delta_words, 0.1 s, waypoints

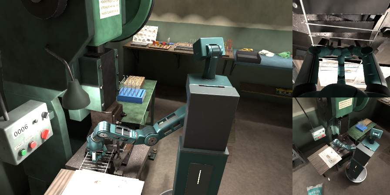R -258 884 887, 1 100 -5, 86 -3 -51, 1, tips 0 -8 136, 7 4 137, -9 5 137. Base. Camera 1754, 1 47 88, 100 -3 0

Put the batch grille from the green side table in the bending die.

R right 2 down 6 away 6 close 1t500502498i495497496m506497496 B500500500
